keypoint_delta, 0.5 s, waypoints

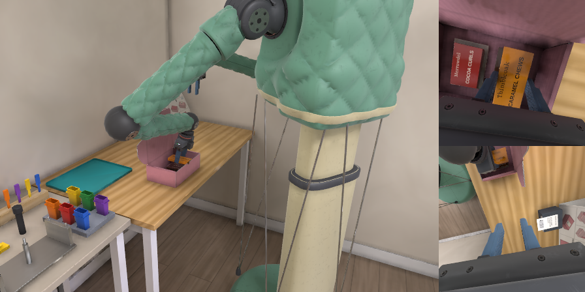R -118 436 1707, -4 100 2, -91 -5 42, 31. L -170 734 1542, -23 97 11, 42 0 91, 50. Base. Camera 798, 1 39 92, 100 -3 0

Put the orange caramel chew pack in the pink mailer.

R500500499 L499529500506499514493499487 B500500500
